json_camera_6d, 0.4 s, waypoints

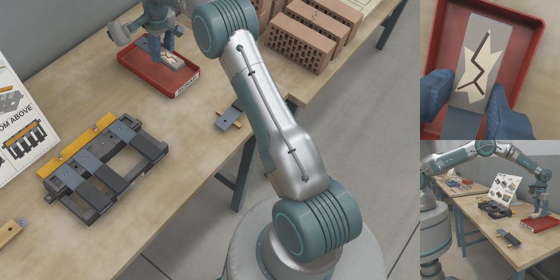R -159 -252 1379, -7 57 82, -63 61 -48, 40. Base. Camera 1093, 6 -56 -83
{"arm": {"position": [-0.159, -0.252, 1.379], "rotation": [0.776, 0.545, -0.317, -0.627, 0.615, -0.478], "gripper": 0.040}, "base": [0.000, 0.000, 0.000]}

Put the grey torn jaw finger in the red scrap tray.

{"arm": {"position": [-0.160, -0.242, 1.394], "rotation": [0.782, 0.534, -0.321, -0.620, 0.621, -0.479], "gripper": 0.001}, "base": [0.000, 0.000, 0.000]}
